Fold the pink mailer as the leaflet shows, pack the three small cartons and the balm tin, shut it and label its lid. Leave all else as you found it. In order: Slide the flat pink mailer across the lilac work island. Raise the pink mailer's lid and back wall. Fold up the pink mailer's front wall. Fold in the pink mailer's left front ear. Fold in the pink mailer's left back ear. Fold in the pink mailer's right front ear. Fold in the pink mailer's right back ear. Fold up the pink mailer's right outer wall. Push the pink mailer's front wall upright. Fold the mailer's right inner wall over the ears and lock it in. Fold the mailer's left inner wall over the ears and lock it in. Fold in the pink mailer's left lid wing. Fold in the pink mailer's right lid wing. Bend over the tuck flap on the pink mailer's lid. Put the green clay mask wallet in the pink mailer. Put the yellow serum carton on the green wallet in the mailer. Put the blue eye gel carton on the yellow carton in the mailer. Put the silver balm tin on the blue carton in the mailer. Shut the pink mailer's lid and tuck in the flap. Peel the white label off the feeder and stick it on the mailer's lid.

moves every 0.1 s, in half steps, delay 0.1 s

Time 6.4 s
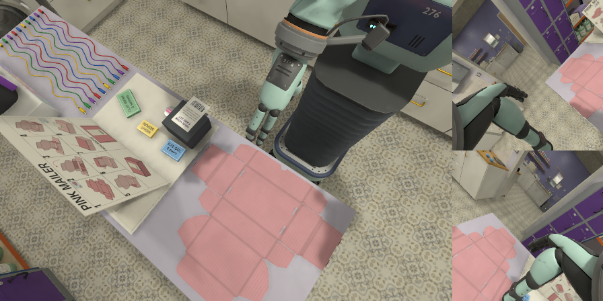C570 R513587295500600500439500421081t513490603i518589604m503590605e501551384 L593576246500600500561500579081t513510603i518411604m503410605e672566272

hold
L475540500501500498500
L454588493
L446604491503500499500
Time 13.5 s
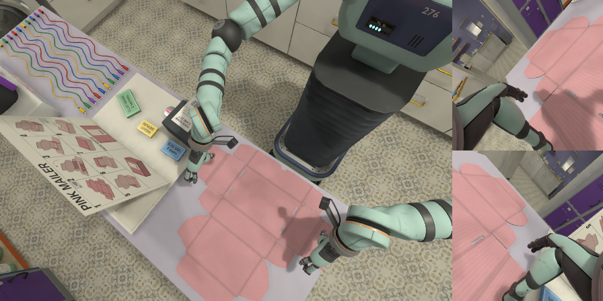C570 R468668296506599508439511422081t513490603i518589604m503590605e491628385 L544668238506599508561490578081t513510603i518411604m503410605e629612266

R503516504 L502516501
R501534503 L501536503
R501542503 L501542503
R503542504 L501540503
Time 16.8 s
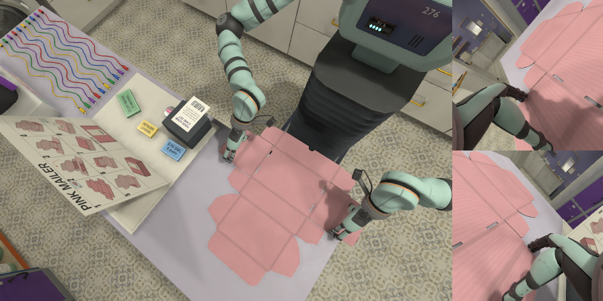C570 R495681316506600508439510422081t513490603i518589604m504590605e492639404 L571681257506600508561490579081t513510603i518411604m503410605e658633270

hold
R502496501
R502494501 L501496503
Re494508494 Le497510494
Re488516493 Le498518487
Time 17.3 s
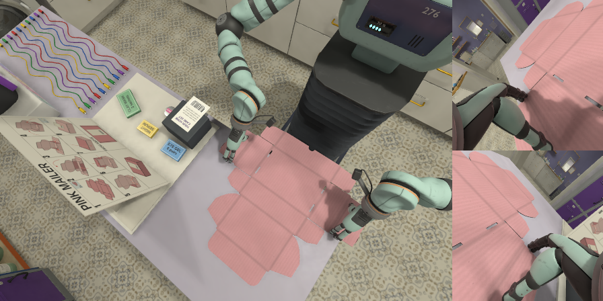C570 R495681316507599508439510422081t513490603i518589604m504589606e492640404 L571681257506600508561490579081t513510603i518411604m504411605e658633270

Rm499500500e484522492 L500496500m499500500e497520485
Rm499500500e484520492 Le498518483
Re482520491 Le496520482
Re482520491 Le496520482
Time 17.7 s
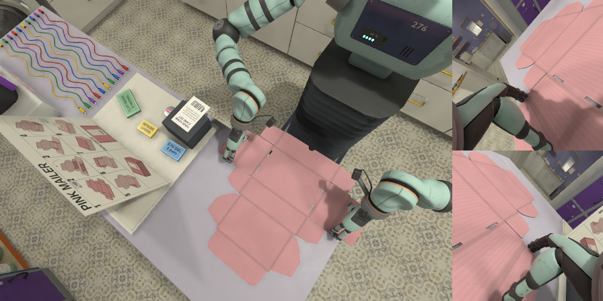C570 R495681316507600507439510422081t513490603i518589604m504590605e488645403 L571681257506600508561490579081t513510603i518411604m503411605e657638266

R501496503e485520490 L502496501m500499500e495518484
R502498501e487516491 L503498499e496514486
Re491512491 L503498499e496510491
Lm500498500
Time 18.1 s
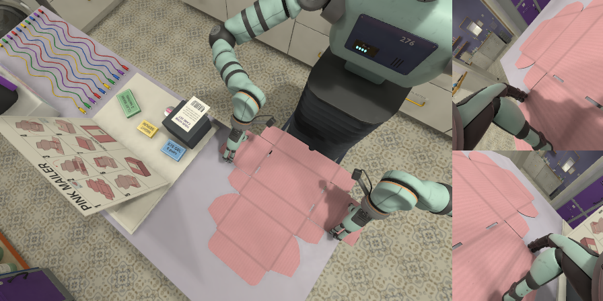C570 R495681316506600507439510422081t513490603i518589604m503590605e485648402 L571681257506600507561490578081t513510603i518411604m504411605e657641263

hold
hold
hold
hold
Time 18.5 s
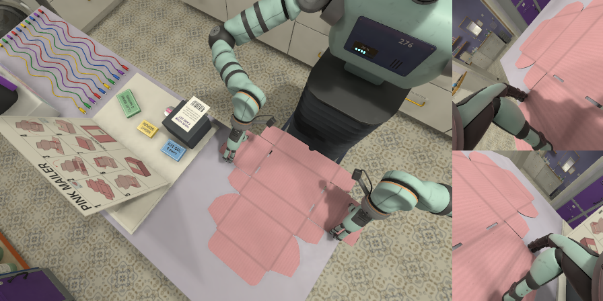C570 R495681316506600508439510422081t513490603i518589604m503590605e485648401 L571681257506600508561490579081t513510603i518411604m504410605e657641263

R502496501 L500494500m499499500
R504478497 L499472493
R512462490500498500500 L499450481504500502500m499500500
R553468476497484501500 L491456466516498517500m500501500
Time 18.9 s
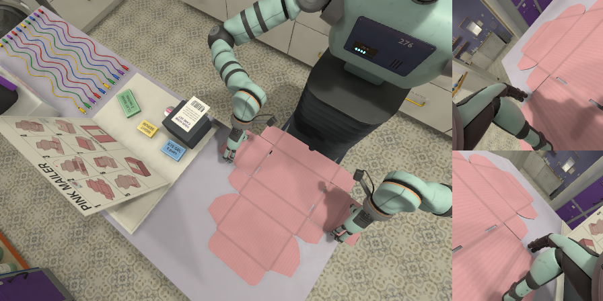C570 R496677315506599508439510421081t513490603i518589604m503590605e485646399 L570675254506599509561489578081t513510603i518411604m503409605e657638262

R599480460495470504500 L481472451528494533500
R618484452494464503500 L478480443531492539500
R619492450494462503500 L479482441533492540500
R609518449494462503500 L478484443535492541500
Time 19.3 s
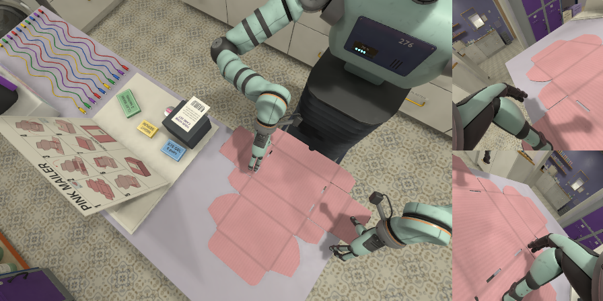C570 R520675304502600505461505408081t513490603i518589604m503590605e489649385 L565670243479593531560487579081t513510603i518411604m503410605e660640263

R590538450492466502500 L475486446532492542500
R554536470495478502500 L471490448532492542500
R517524493496492500500 L467498451532490542500
R502510505487500507500 L461506454533490540500
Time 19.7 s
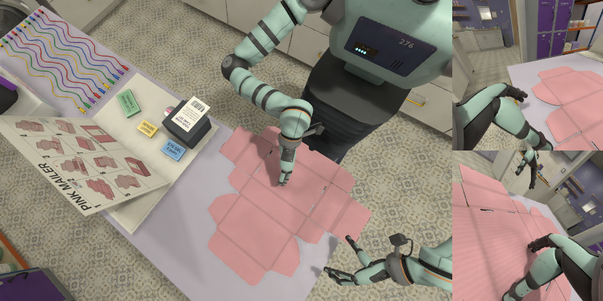C570 R532682297499600501477501403081t513490603i518589604m503590605e495655378 L557668231450570550560486579081t513510603i518411604m503410605e656647266

R502498510477502517500 L456512459533492540500
R504492509473500522500 L456520463532492542500
R506494510470500522500 L455526465533490540500
R506498510470500522500 L454530467533490540500
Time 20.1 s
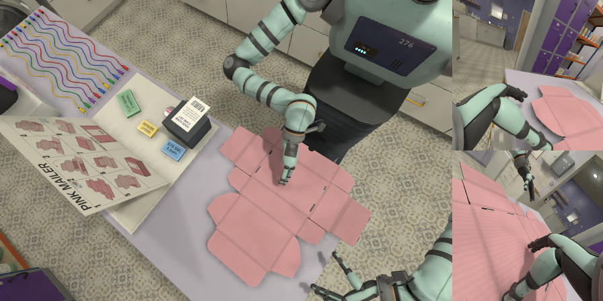C570 R533681298484597482478479405081t512489603i518589604m503589605e497660383 L548671222430537561560484579081t513510603i518411604m503410605e641655269

R504498509473500522500 L450528475532492538500
R502498508478500516500 L442518512520494522500
R501498507485500510500 L437504546505498507500
R502498505492500507500 L440496554
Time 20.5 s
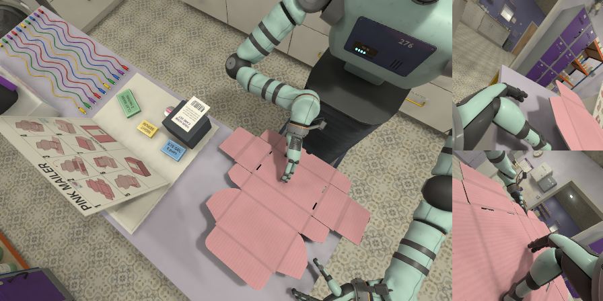C570 R533680298473591467482462409081t513489603i518589604m503589605e498664387 L535674222423514562560483578081t513510603i518411604m503410605e625655273

L440496554
L438498553
R497502501501500498500 L443498547
R495502497512500490500 L468496530
